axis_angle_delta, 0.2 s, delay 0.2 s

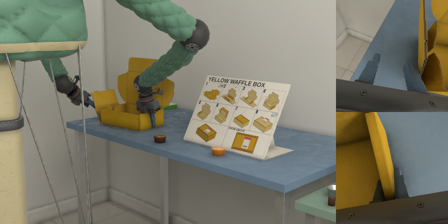R 604 314 20, 26 12 -96, 40 -92 -1, 9. L 402 604 83, 72 34 -60, 42 -91 -1, 45. Base. Camera -364 -1690 509, 46 87 -19, 88 -47 -1

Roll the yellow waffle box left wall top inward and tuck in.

right position: 0.0 0.0 -0.5; rotation: 0.21 -0.89 0.40 1.4; gripper: 0.0
left position: 3.8 -3.0 2.5; rotation: -0.44 0.90 0.00 15.8; gripper: 4.6
base: 0.0 0.0 0.0
